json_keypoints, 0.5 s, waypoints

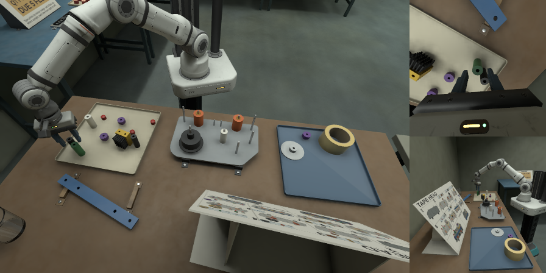R 421 -554 96, 0 0 -100, 15 -99 0, 43. Base. Camera 980 -186 721, -59 16 -79, 24 97 2
{"arm": {"points": [420.3, -553.4, 216.3, 415.9, -522.4, 96.2, 425.7, -585.1, 96.4]}, "base": [0.0, 0.0, 0.000]}

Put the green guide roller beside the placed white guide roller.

{"arm": {"points": [420.2, -553.1, 180.8, 415.8, -522.0, 60.8, 425.6, -584.7, 60.9]}, "base": [-0.2, 0.0, 0.000]}
